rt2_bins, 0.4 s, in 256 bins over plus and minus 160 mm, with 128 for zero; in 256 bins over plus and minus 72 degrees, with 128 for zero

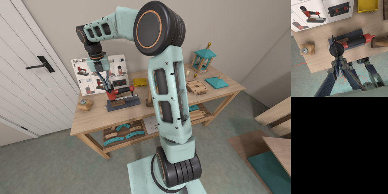R 517 199 224, 0 0 -100, -4 -100 0, 3. Base. Camera -4 111 616, 66 -20 -72, -30 -96 0

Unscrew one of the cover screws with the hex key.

0 128 129 128 128 128 181 255 128 128 128
